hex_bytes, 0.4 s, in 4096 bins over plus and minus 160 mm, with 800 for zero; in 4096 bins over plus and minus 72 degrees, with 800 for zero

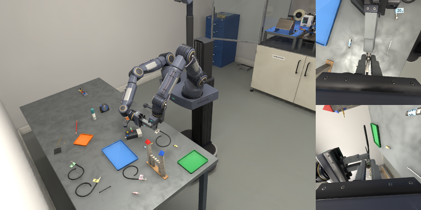R -120 934 1185, 80 20 -57, -3 96 29, 11. L -91 934 1165, -20 97 16, 58 -1 82, 11. Base. Camera 1070, -4 55 84, 100 8 0

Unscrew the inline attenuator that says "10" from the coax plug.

7FC8038017F3800584FF8800800800800800800FFF800800800
